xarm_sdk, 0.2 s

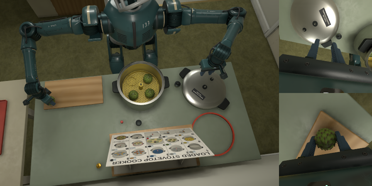R 348 -549 817, 0 0 -100, -70 -71 0, 54. L 361 359 1024, 0 0 -100, 1 -100 0, 34. Base. Camera 767 -54 1962, -33 5 -94, 12 99 1
right.set_servo_cartesian([347.6, -548.9, 816.5, 179.9, -0.2, -44.5])
right.set_gripper_position(415)
left.set_servo_cartesian([361.2, 359.0, 1024.0, -179.9, 0.0, 0.7])
left.set_gripper_position(265)
base.move(0.0, 0.0, 0.0)

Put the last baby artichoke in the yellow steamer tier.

right.set_servo_cartesian([347.6, -548.9, 822.5, 179.9, -0.3, -44.5])
right.set_gripper_position(349)
left.set_servo_cartesian([361.0, 359.2, 1024.2, -179.9, 0.0, 0.7])
base.move(0.0, 0.2, 0.0)
